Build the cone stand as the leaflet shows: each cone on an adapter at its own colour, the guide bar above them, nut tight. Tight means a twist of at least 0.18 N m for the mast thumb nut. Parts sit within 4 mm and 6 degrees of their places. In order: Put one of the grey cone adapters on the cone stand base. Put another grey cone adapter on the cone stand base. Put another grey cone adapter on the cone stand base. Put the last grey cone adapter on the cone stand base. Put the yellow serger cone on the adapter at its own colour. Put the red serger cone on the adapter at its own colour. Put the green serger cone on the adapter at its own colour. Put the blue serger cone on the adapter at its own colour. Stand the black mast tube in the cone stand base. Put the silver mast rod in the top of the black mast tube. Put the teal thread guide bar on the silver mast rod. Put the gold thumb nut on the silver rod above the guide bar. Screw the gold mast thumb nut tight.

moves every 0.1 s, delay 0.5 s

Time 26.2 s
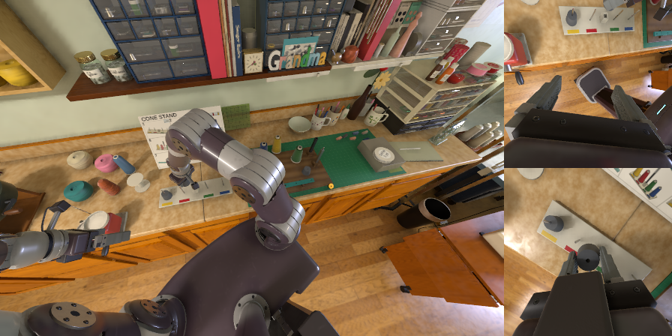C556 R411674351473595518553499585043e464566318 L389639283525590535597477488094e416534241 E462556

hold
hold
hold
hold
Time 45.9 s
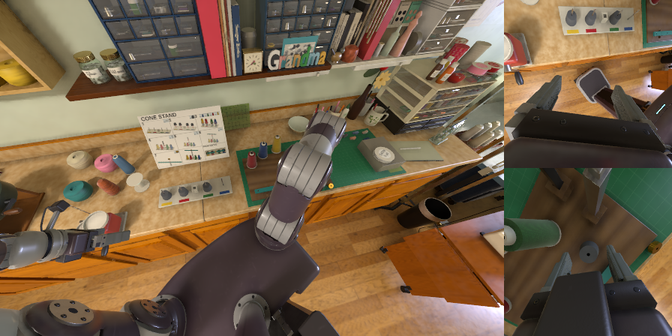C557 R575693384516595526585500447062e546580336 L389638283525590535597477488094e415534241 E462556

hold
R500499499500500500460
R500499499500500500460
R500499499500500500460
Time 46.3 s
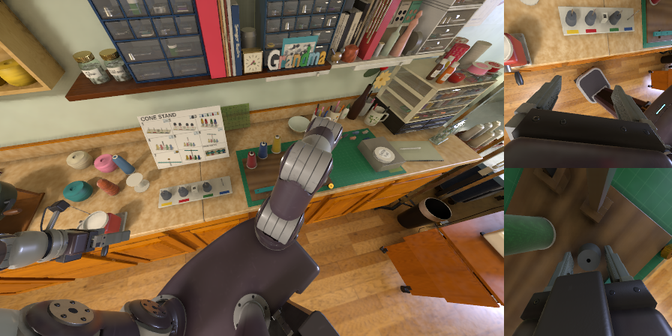C557 R575699384516595526585500448061e546584338 L389638283525590535597477488094e415534241 E462556

R500499499500500500490
R500499499500500500490
R500499499501500500490
R500498499
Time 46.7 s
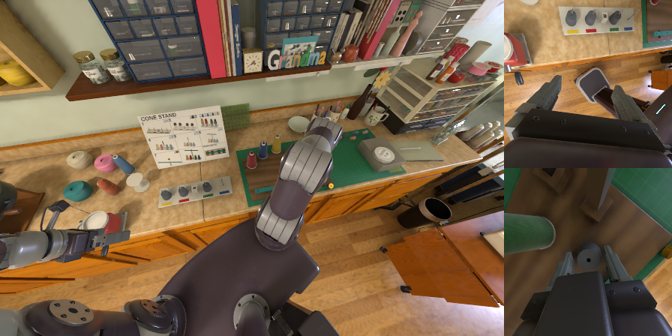C557 R575699384516595526585500448044e547584338 L389638283525590535597477488094e415534241 E462556

R500491499
R500483499
R500476499
R499472499
R499476499
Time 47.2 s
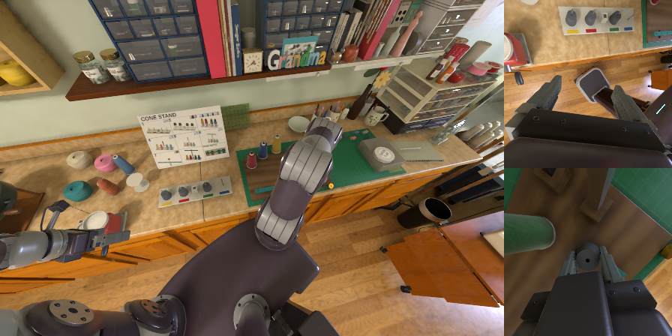C557 R575699383516595527585501448043e547584337 L389638283525590535597477488094e415534241 E462556

R500484499499500500500
R501492499
R500497499
hold
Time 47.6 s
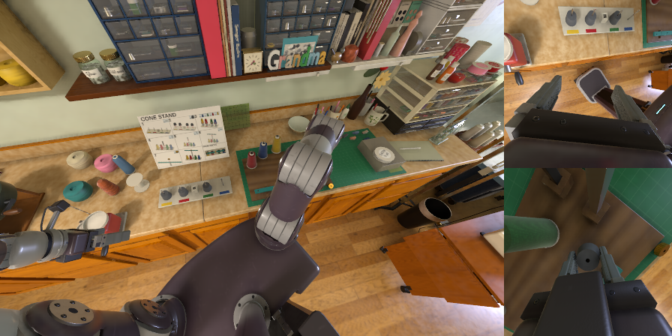C557 R575692383516595527585501448043e545579335 L389638283525590535597477488094e415534241 E462556

hold
R487496497500498500500
R472494494500495500500
R459492491500491500500
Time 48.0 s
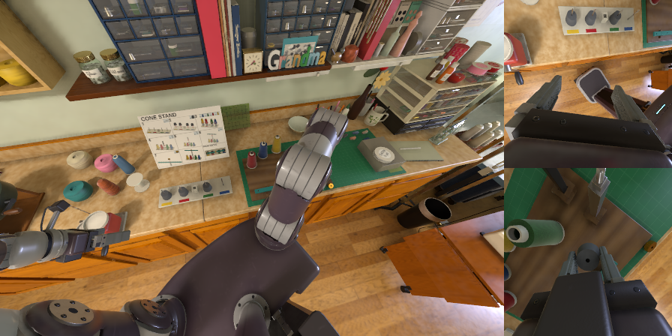C556 R575685384516595526585500448043e544574334 L389638283525590535597477488094e415534242 E462556

R450490490500489500500
R446490490500487500500
R445491490500486501500
R445492490500486501500
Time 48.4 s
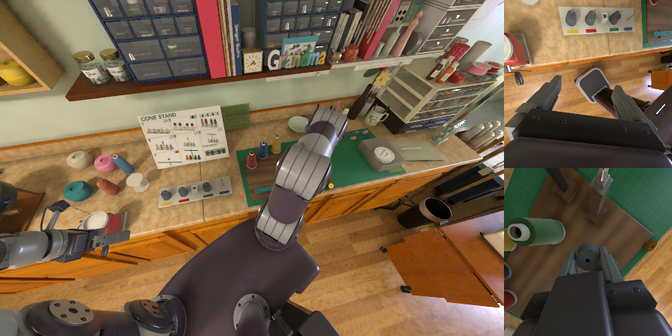C557 R571684383515595526586500450043e541571333 L389638283525590535597478488094e415534241 E462556

R445493491500485501500
R444493491499484501500e473492490
R442493490499483500500e473492490
R442494490500482500500e474493492
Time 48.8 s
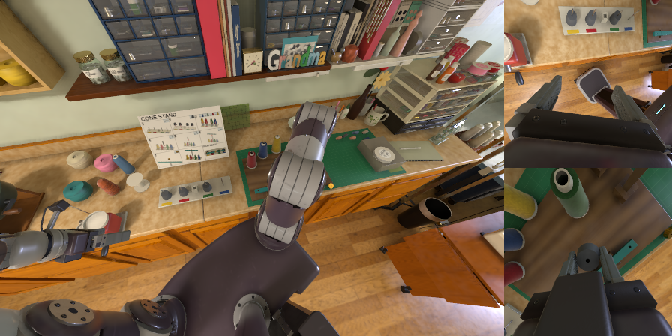C556 R550680379512595529594499465043e530565329 L389638283525590535597477488094e415534242 E462556

R441494490500482501500e474491498 Le498500501
R441495490500482501500e474493499
R441496489500481501500e473496497
R440496489500481501500e473496499 Le499500500
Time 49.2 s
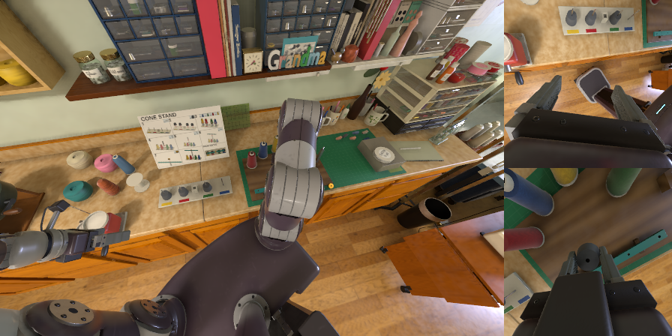C557 R527677375504595530599500488043e519560325 L389638283525590535597477488094e415533241 E462556

R440496488500481501500e472497500
R440497487500481501500e471497501 Le499500500
R440498487500482501500e469498503 Le500501500
R441499487500483501500e468499503 Le501502500
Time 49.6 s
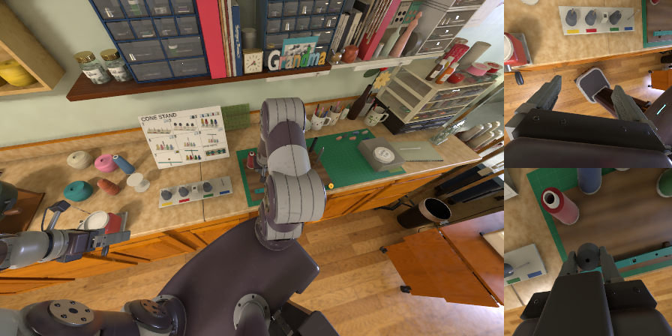C556 R507676371497595531599499512043e512558323 L389639283525590535597477488094e415534242 E462556

R444499487500484500500e468499503 Le501502500
R456501488500488500500e474501502
R470505491500492501500e481505501
R484510494e488509503
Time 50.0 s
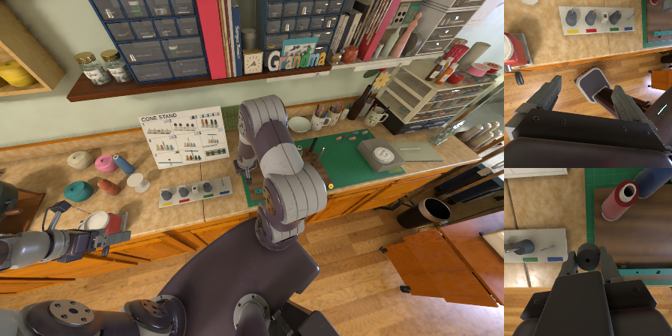C556 R480675367488595528591499542043e498557323 L389639283525590535597477488094e415534242 E462556

R494512497e494512502 Le501501499
R499508498e497508501
Re499503501
hold
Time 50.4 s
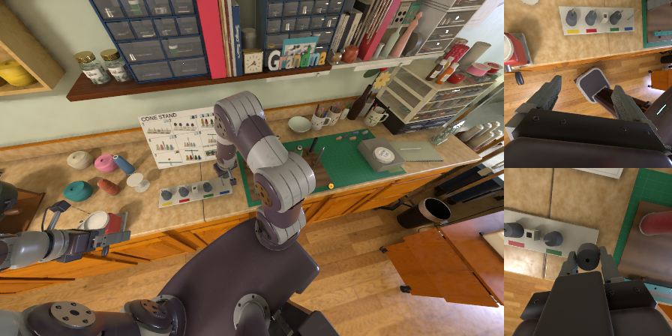C557 R460675363482595524580500560043e488558324 L389639283525590535597477488094e416534241 E462556

hold
hold
hold
hold
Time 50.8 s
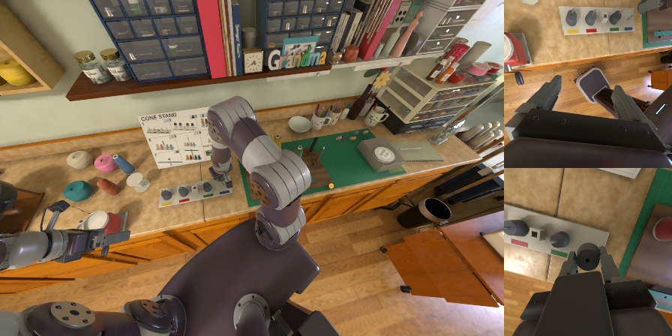C557 R457679362481595524579500561043e486561325 L389638283525590535597477488094e416534241 E462556

R502499500
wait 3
R502506500
R502512501e493508511 Le500500499
R501515501e492510512
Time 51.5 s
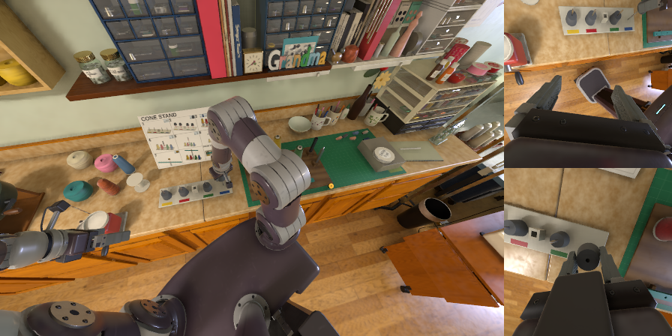C556 R457679362481595524579500561043e486560325 L389638283525590535597477488094e416534241 E462556

R501516500e493512509
R502521500
R502526500
R501526500
R502522500
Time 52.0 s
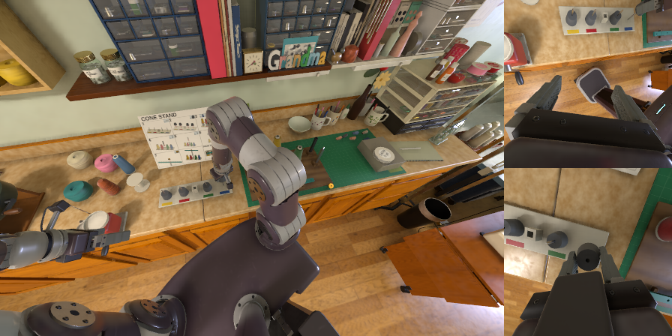C556 R457683362481595524579500561043e484563328 L389638283525590535597477488094e416534241 E462556

R502515500
R501509500
R502505500
R502501500
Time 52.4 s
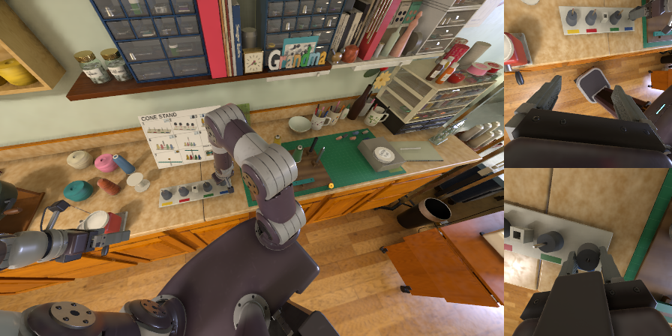C556 R458694362481595524579500561043e481572333 L389638283525590535597477488094e416534241 E462556

hold
hold
R502500500500501500517
hold
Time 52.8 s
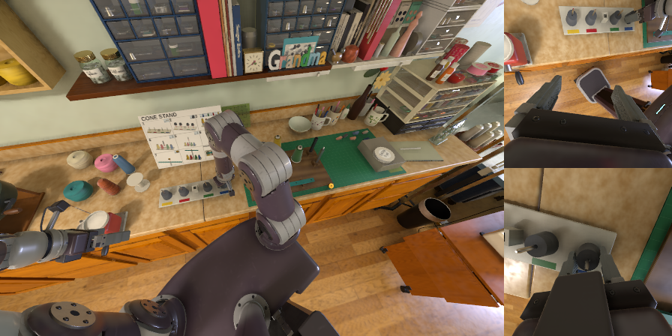C556 R458699362481595524579500561043e479577335 L389638283525590535597477488094e416534241 E462556

hold
hold
hold
hold
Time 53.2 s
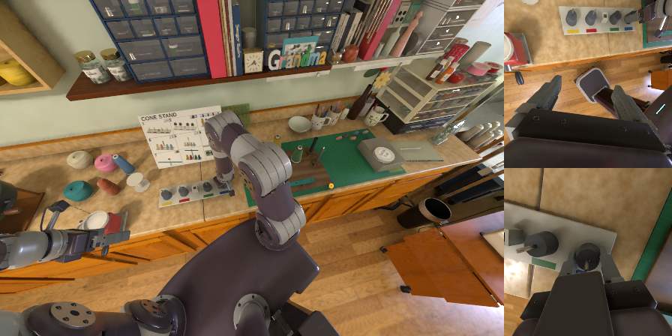C556 R458699363481595524579500561043e479577335 L389638283526590535597477488094e416534242 E462556

hold
R500486500
R502472501500500500504
R508461505500502500500
R515456511500506500500
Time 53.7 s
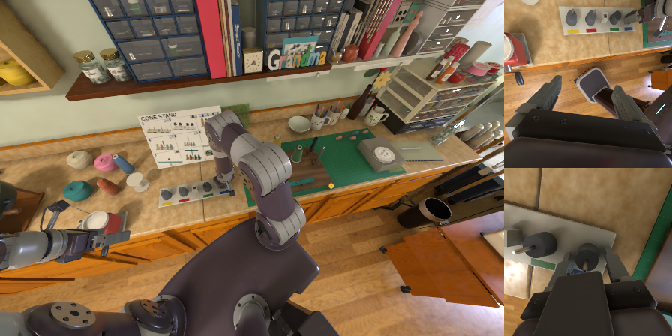C556 R458699362481595524580500561060e479577335 L389638283525590535597477488094e416534241 E462556

R525463520500510499500e521471499 Le500500501
R534473529500513499504e521478510 Le501500500
R539479533500514500500e522483514 Le501501500
R541482534500515500503e523486515 Le502501500
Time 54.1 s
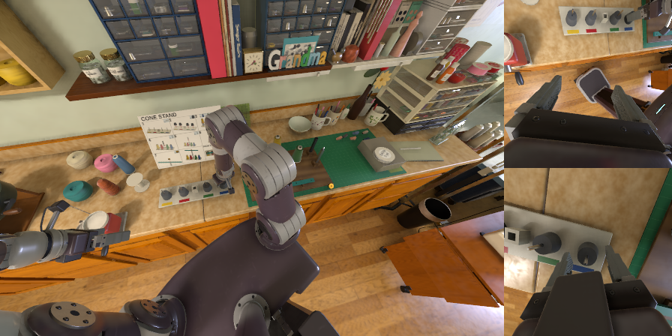C557 R459688364481595525580500560064e483567331 L389638283526590535597477488094e416534241 E462556

R543485534500515500500
R545488534500514500503
R546492535500513500500
R546497535500513499500
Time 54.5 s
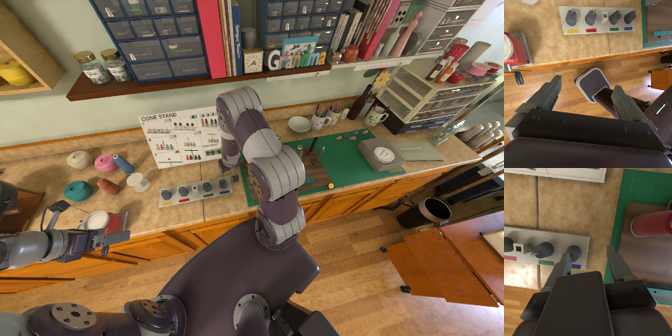C556 R471675375486595527590500544068e492557333 L389638283526590535597477488094e416534241 E462556

R545499535501513499500
R544499535501513499500
R544499535501512499500
R544498534501511499500
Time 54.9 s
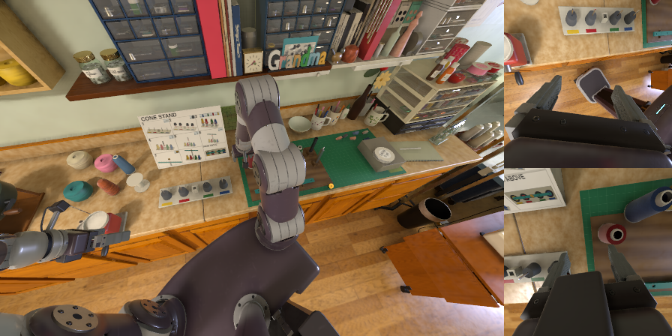C556 R489670389492595529597501525074e503555339 L389638283526590535597477488094e416534241 E462556

R543498534501510499500
R542499533501509500500
R540499532501509500500
R536499528501508499500
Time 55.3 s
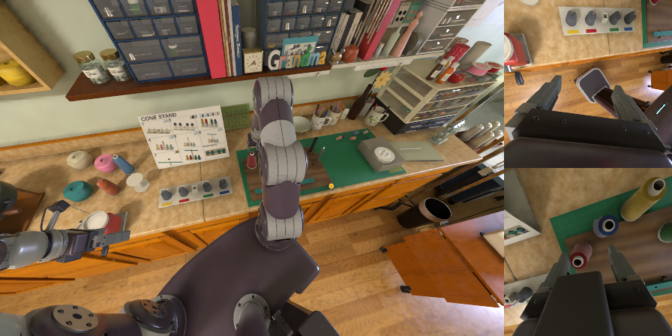C557 R505670403497595530600501508074e509558344 L389638283525590535597477488094e416534241 E462556

R524504518501505499500
R513509509
R506506504501501499500
hold
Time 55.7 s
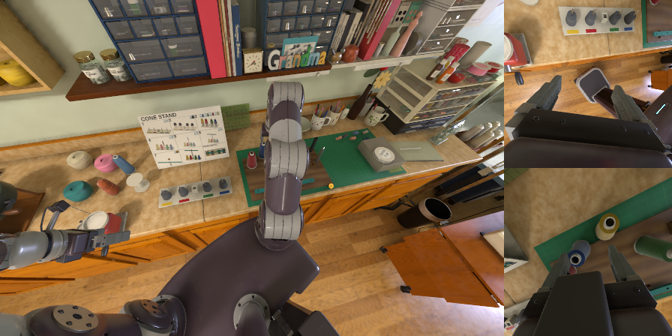C557 R524670418501595530600501494074e519565350 L389638283525590535597477488094e416534241 E462556

hold
hold
R500498498500500500500
R500500499
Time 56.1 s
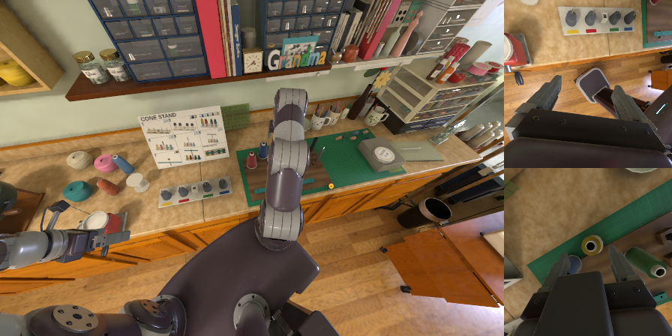C557 R533673425504595530599500488074e524573355 L389638283525590535597477488094e416534241 E462556

R503510505499501498500
R506521509498501495491
R506525507499501496500
R504524502
R502518498
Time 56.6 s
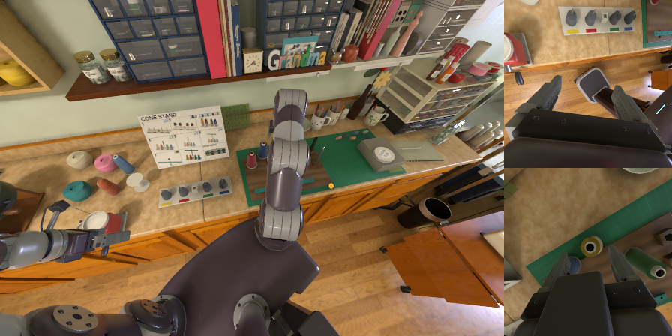C557 R533673425504595530599500488074e524573355 L389638283525590535597477488094e416534241 E462556

R501510497
R500503497
R500500498500500499503
hold
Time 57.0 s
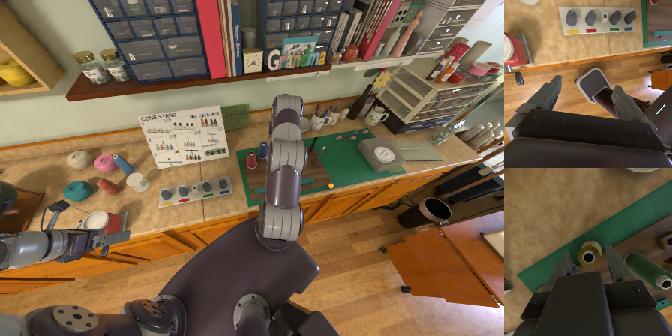C557 R535683428509596528599495486065e524583359 L389638283525590535597477488094e416534241 E462556

R500499499500500500460
R500498499500500500460
R500498498500500500460
R500498498501500500490
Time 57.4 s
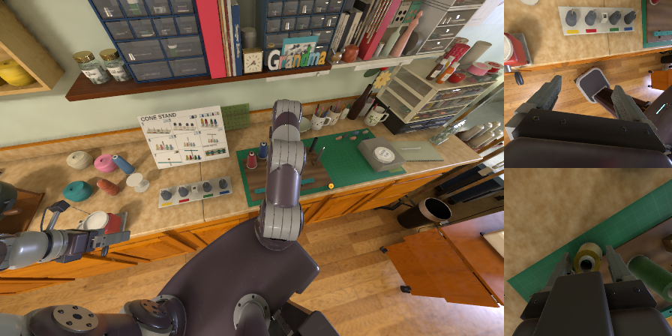C557 R535687428509595528599495486065e524585360 L389638283525590535597477488094e416534241 E462556

R500498499501500500490
R500499499500500500490
R499497498
R500486498
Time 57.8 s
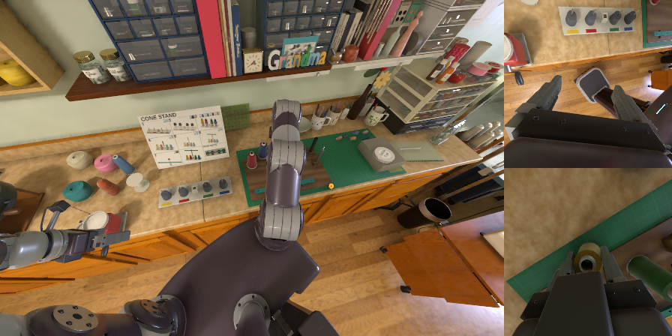C557 R535687428510596528599494486048e524585360 L389638283525590535597477488094e416534241 E462556

R500475499
R500472499
R500476498
R500486499
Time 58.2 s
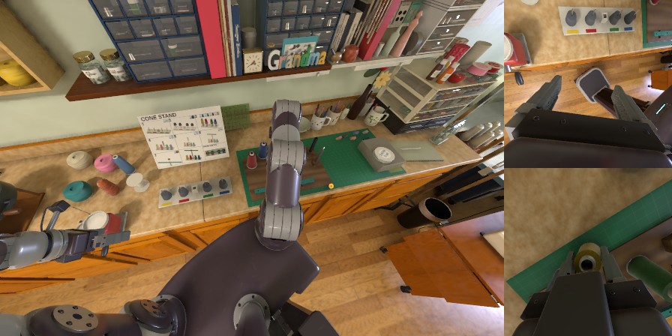C557 R535687428509595528599494486047e524585360 L389638283525590535597477488094e416534241 E462556

R500494499
hold
hold
hold
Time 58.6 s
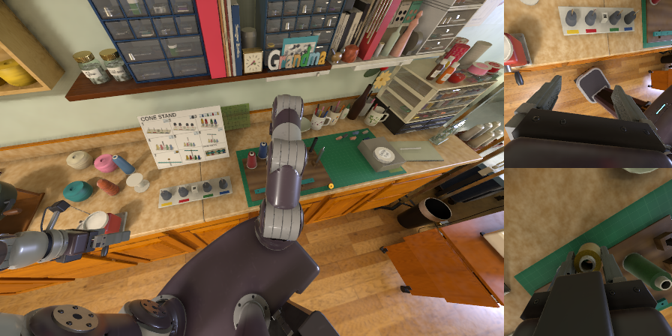C557 R535679428509595528599494486047e524579358 L389638283525590535597477488094e416534241 E462556

hold
hold
hold
R499498498
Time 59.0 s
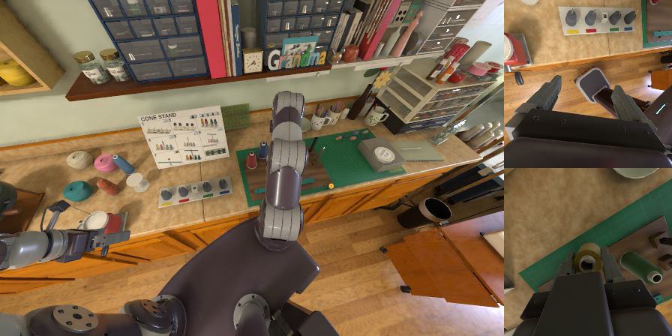C557 R535676428509596528599494486047e523577357 L389638283525590535597477488094e416534241 E462556

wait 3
R497485497
R495471495
R492459494500499501500
R488453492500497501500
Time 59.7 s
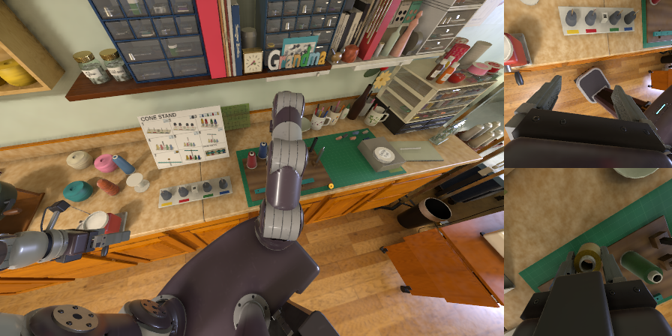C557 R535676428509595528599494486047e523577357 L389638283525590535597477488094e416534241 E462556

R476463486501495501500
R463478479501492501500
R456490475501491502500
R452496474500490503500
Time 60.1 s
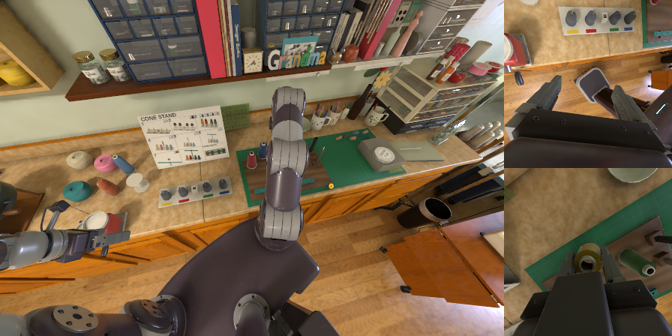C557 R533668426509595529599494486047e522572355 L389638282525590535597477488094e416534240 E462556

R452498473500489503500
R452498473501488502500
R452498473501488502500
R452499473500487502500
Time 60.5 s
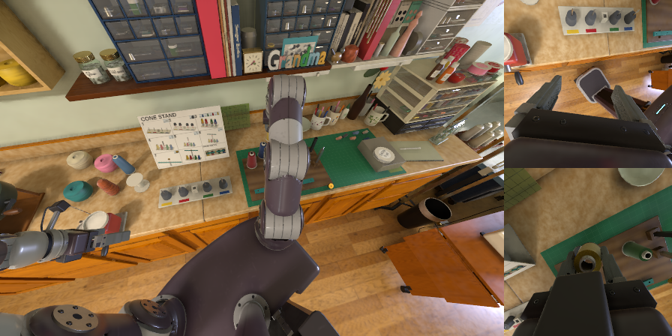C557 R519654419504595532600496497047e516557345 L389638283525590535597477488094e416534241 E462556

R452500472500487501500
R452500472501487501500
R452501473501487502500
R452502473501486501500
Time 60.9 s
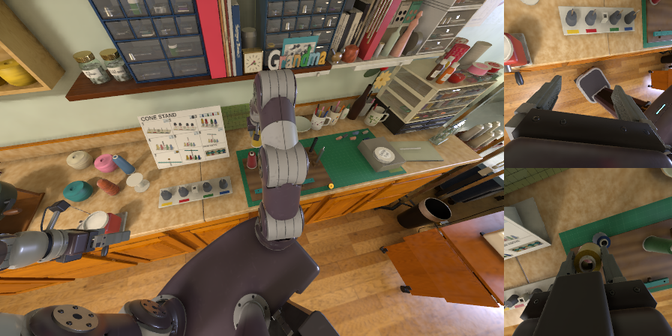C557 R500654410497594533599499512047e510553340 L389638283525590535597477488094e416534241 E462556

R452502473501486501500
R452502473501486501500
R453502472500486501500
R452502472500486502500
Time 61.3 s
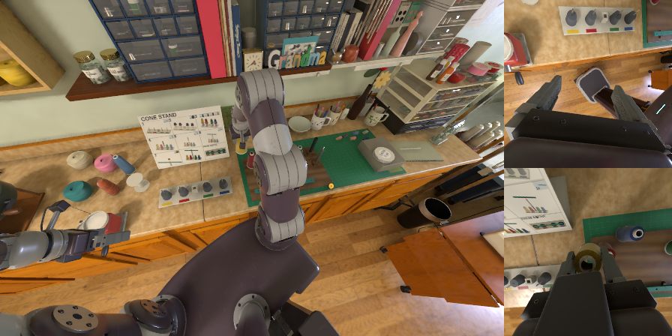C557 R476654397489594533594499533047e499549333 L389638283525590535597477488094e416534241 E462556

R452503473501487502500
R452503472501487502500
R452502472501486502500
R452502473501487502500
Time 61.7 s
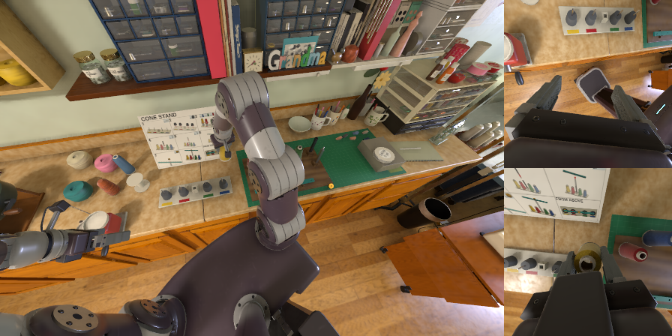C557 R458655387483593532587499550047e493549329 L389638283525590535597477488094e416534241 E462556

R453502472500487501500
R453502472500488502500
R453503472501488502500
R453502473501488502500
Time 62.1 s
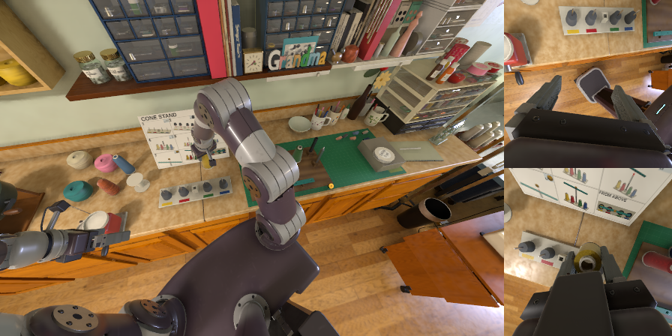C557 R434657374474592529573499568047e481551324 L389638283525590535597477488094e417534241 E462556

R453501473500489502500
R453502473500490502500
R456502474501491502500
R462502477501492502500
